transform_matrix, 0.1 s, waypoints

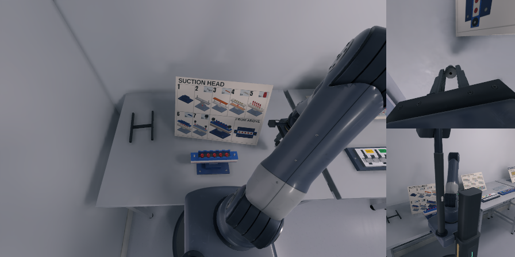R 364 -254 78, 1 0 -100, 100 9 1, 27. Base. Head -2 56. Camera 12 149 744, 56 -2 -83, -3 -100 0
matrix: -0.086 0.996 0.006 0.364 0.996 0.086 -0.002 -0.254 -0.002 0.006 -1.000 0.078; gripper: 0.027
base: 0.000 0.000 0.000
head: -0.034 0.978

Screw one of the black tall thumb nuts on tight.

matrix: -0.337 0.941 0.007 0.354 0.941 0.337 0.004 -0.197 0.001 0.008 -1.000 0.122; gripper: 0.001
base: 0.000 0.000 0.001
head: -0.028 0.971
